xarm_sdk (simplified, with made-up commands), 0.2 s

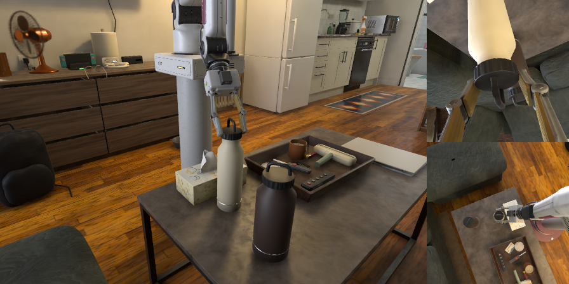R 234 521 273, 25 59 -77, -92 38 0, 62. Camera 726 1049 538, -58 -72 -39, -78 63 0
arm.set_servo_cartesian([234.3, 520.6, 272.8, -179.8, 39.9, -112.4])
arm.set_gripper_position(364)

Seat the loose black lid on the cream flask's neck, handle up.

arm.set_servo_cartesian([234.3, 520.5, 266.4, -179.8, 39.9, -112.4])
arm.set_gripper_position(309)
